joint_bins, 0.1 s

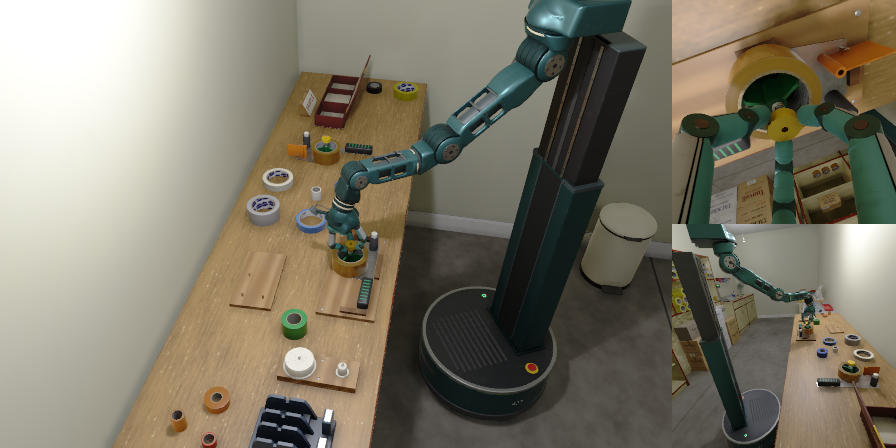R joints -6 48 42 4 -65 170, 622 62 105, -25 -7 -97, -93 -26 26, 29, tips 0 -23 152, 20 11 152, -19 11 152. Torso joints 811. Base. Camera 1043 1261 1290, -23 -72 -66, -96 29 1

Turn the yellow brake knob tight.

128 128 128 138 126 105 54 128 127 128 129 129 128 127 129 128 128 128 128 128
